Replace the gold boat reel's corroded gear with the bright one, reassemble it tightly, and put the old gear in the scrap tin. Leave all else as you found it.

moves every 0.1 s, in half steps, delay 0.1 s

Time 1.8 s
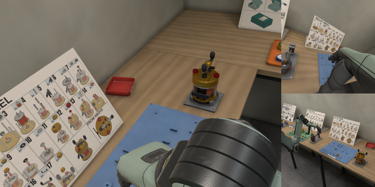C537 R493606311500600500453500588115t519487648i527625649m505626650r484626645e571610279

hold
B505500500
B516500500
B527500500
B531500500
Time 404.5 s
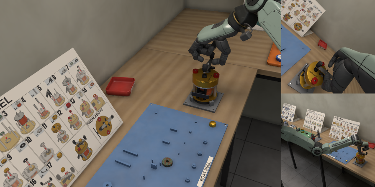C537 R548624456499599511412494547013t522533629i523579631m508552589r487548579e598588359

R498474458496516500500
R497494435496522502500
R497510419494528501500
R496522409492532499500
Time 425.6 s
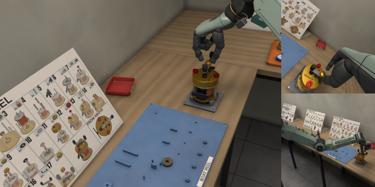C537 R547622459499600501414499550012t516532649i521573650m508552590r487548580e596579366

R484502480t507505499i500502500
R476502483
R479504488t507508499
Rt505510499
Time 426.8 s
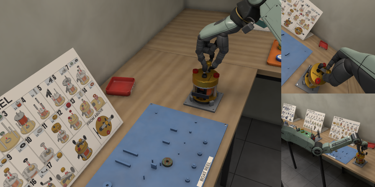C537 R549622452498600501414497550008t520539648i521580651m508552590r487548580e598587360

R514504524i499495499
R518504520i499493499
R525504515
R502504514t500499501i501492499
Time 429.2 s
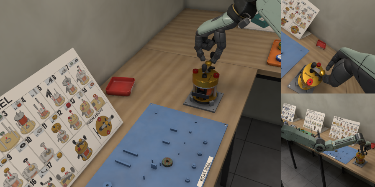C537 R547622460498600500414498550010t518534649i521573650m508552590r487548580e597578366

R490500479t504505499i500504500
R482502480t506505499i500502500
R476504483t507506499
R489508491t507508499
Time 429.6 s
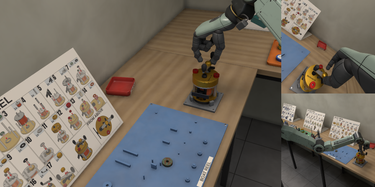C537 R546621457498600501414498550015t515530649i521576650m508552590r487548580e596582363

R518512502t506510498
R533512510t502508499
Rt499506499
Rt496504499
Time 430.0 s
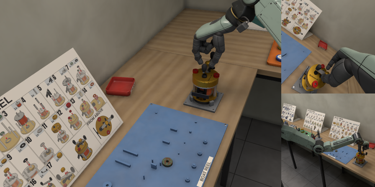C537 R547623456499600501413498550008t525537648i521576650m508552590r487548580e597583363

Rt496503499
Rt495502500
Rt496499500i500498500
Rt497498500i500497500
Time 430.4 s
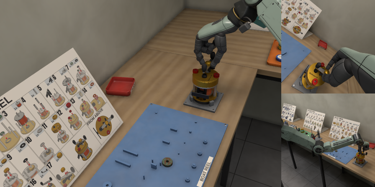C537 R548623456498600501414498550008t523538648i521576650m508552590r487548580e597583363

Ri500497500
Rt499500500i500501500
R500500500t500505499i500498499m500500499r500500499
Rt500508499i500495499m500499496r500500496
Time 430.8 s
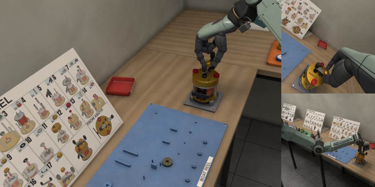C537 R548623456498600501414498550009t520535649i521574650m508552590r487548580e597583363

hold
Rt500506499i501495499m500500496r500500496
Rm500500496r500500497
R500500500m500500496r500500497
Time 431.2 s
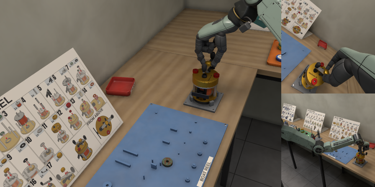C537 R548623456498600501414498550006t520537649i521574650m508552586r487548575e597583363

Rm500500496r500501497
Rm500500496r500501497
hold
Rm500501497r500501498
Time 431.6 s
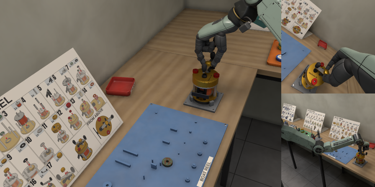C537 R548623456498600501414498550006t520537649i521574650m508552581r487549571e597583363

hold
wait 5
Rt500503499i500498499m500500502r500500501
Rt500496500i500504500m500500503r500499503
Rt498495500i502504500m500500503
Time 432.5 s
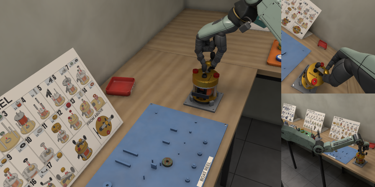C537 R548623456498600501414498550008t520537649i521574650m509553579r487550570e597583363

Rt493498500i507502500m500500503r500500503
Rt487503500i512497500m500500503r500500502
Rt485508500i513493500r500500502
Rt490508500i509492500m500500502r500500502
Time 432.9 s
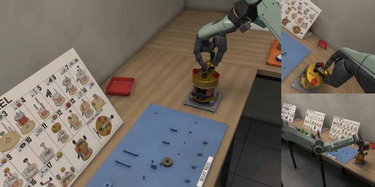C537 R548623456498600501414498550010t509535649i531575650m509553583r487549574e597583363

Rt498508500i502493500r500500502
Rt505508500i497492499m500500502
Rt508509499i495492498
Rt508505499i496495498r500500501
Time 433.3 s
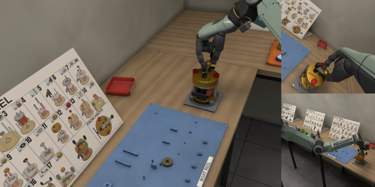C537 R548623456498600501414498550000t505543649i536567650m509553585r487549576e597583363

Ri496496498
Rt507503499i496497498
Rt509502499i495497498
Rt510502499i494497498m500500501
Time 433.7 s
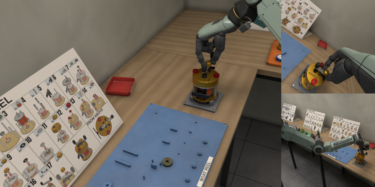C537 R548623456498600501414498550000t507543648i532568650m508553586r487549577e597583363

Rt511503499i493497498
Rt511504499i493496498r500500501
Rt512505499i495495498
hold
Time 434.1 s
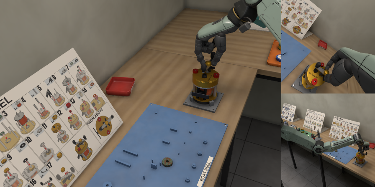C537 R548623456498600501413498550005t514538649i524572650m508553586r487549577e597583363

Rt506506499i499495499
Rt505500499i499500499
Rt505495500i499505500
Rt504495500i499505500
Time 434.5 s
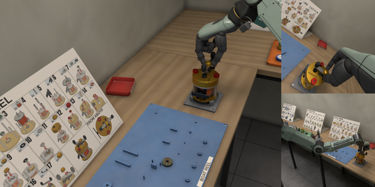C537 R548623457498600501413498550007t518537649i521574650m509553586r487549578e598583363

hold
Rt499498500i500502500
Ri501501500
Rt499500500i500501500
Rm500500501
Rm499500502r500499502
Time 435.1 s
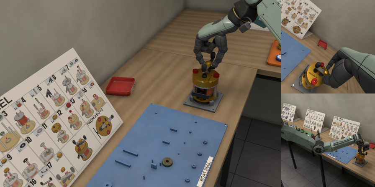C537 R548623456498600501414498550014t520533649i521579650m509553587r487549578e597583363

Rt499500500m499500502
Rt500502500i500499500m500500502
Rt499505500i500496500
Rt500505500m500500501
Rt500505500i500496500
Rt500499500i500496500
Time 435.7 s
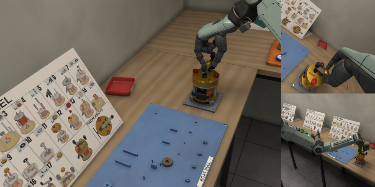C537 R548623456498600501414498550009t519536649i521576650m508553589r487548579e597583363

Rt500499500i501496501
Rt500503499i500499499
Rt501508498i501495498m500500497r500500498
Rm500500496r500500496
